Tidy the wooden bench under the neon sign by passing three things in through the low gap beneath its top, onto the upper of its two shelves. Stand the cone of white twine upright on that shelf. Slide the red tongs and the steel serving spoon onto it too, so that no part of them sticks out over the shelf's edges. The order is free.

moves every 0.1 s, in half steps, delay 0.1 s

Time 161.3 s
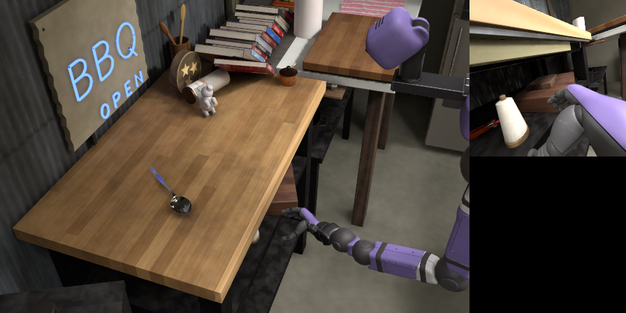C539 R530821550418555516506480598087t515496622i521598621m504599623r487600619l472597601e638784467

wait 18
R502490494503498499500t500502500i500492502m500498500r500497500l500499501
R506476489507492498500t500511500i500477502m500490500r500489500l501492503
R509454478513486498500t500513500i500477502m500488500r500487500l501491504
R516438470520480496500t500511500m500488500r500488500l500492503
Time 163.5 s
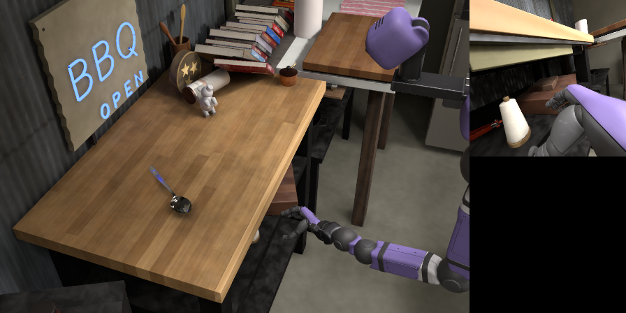C539 R531817548418555515501475597064t515505622i522578623m504590623r487590619l472591604e641784465

R517422461525476496500t500509500m500488500r500488500l500493502
R518416459527474494500t500507500m500488500r500488500l500491502
R516410457529474495500t500506500m500490500r500494500
R514410456531474496500t500507500r500495500l500495501
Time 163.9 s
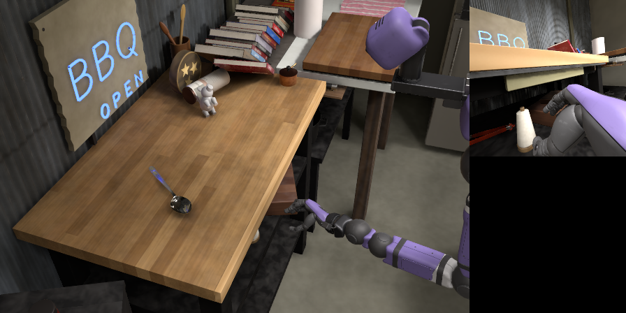C539 R535800540418556511484458589044t515515622i521573623m504576623r487576619l472581606e648783458

R511410455530474497500t500505500i500499500m500499500r500497500l500494501
R506408458528474497500t500506499i499494499m500497499r500497500
R500406462528474497500t500499500i499500500m500499500
R495408465530474497500t500504500i500499500m500498500
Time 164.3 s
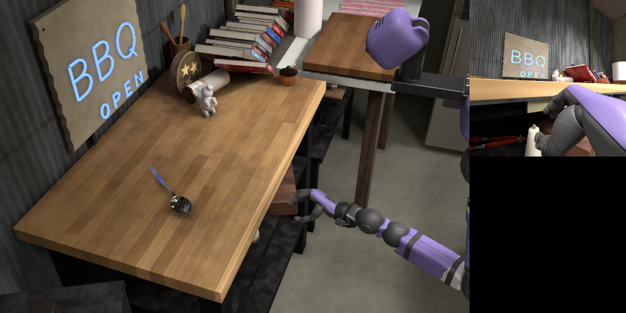C539 R537781531418556508467441574035t515521621i521570623m504572623r487573619l472575607e650782453

R485410468530474497500t501516496i500493499m500496499
R476412471528472497500t500504500i500499500m500499500
R463418477528472497500t500497501i500504500m500502500l501498500
R454424480528474497500
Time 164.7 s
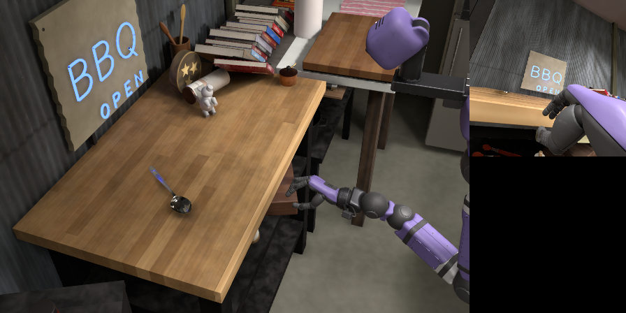C539 R532764525418557505454429553028t515527621i521569623m504571622r487573619l472574607e644783458

R444432484528474497500
R437440487528472497500
R429452493527470494500
R423460496527470494500
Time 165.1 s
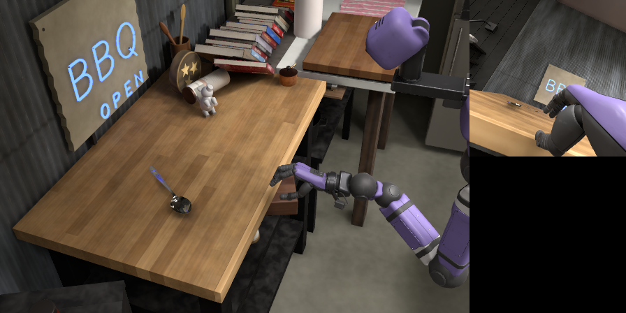C539 R520751522419559501444422528034t515523622i521573623m504573623r487573619l473573607e631784475

R418468498525472494500
R413476501526472492500
R411484502527472490500
R410490504525472487500
